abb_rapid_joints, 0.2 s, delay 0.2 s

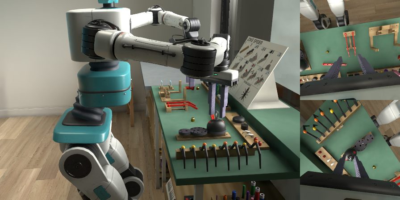R joints 82 32 -85 100 -97 91 -156, 455 -117 99, 0 1 -100, -68 73 0, 34. L joints 101 47 -102 115 -85 84 -113, 410 192 138, 0 0 -100, -2 100 0, 64. Torso joints 327. Base. Camera 161 -1146 497, 4 95 -31, 100 -5 -2
T_ROB_R: MoveAbsJ [81.6,31.9,-85.3,99.7,-97.1,91.0,-155.5], vmax, fine, tool0;
T_ROB_R: g_MoveTo 34.3;
T_ROB_L: MoveAbsJ [100.7,47.5,-101.7,114.6,-85.0,83.7,-112.8], vmax, fine, tool0;
T_ROB_L: g_MoveTo 63.7;
Set_torso [326.8];
Set_base [0.0,0.0,0.0];

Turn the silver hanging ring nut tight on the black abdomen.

T_ROB_R: MoveAbsJ [81.8,31.9,-85.6,99.7,-96.8,90.8,-165.1], vmax, fine, tool0;
T_ROB_R: g_MoveTo 0.3;
